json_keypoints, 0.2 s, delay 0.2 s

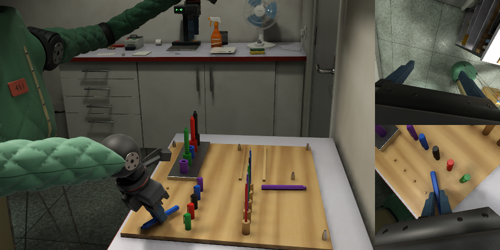R 606 -275 35, 24 40 -88, 84 -55 -2, 13. L 538 692 319, 0 0 -100, 0 -100 0, 110. Base. Camera 842 -1095 555, -18 92 -34, 98 18 -4
{"right": {"points": [577.0, -323.5, 140.9, 592.2, -266.2, 35.3, 619.6, -284.1, 34.6]}, "left": {"points": [538.4, 691.7, 439.4, 538.2, 626.6, 319.4, 538.1, 756.6, 319.3]}, "base": [0.0, 0.0, 0.000]}

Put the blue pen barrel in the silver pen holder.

{"right": {"points": [555.7, -277.3, 207.5, 549.1, -215.5, 104.3, 561.1, -229.7, 97.0]}, "left": {"points": [536.9, 691.2, 440.4, 536.9, 626.3, 320.4, 536.8, 756.3, 320.4]}}
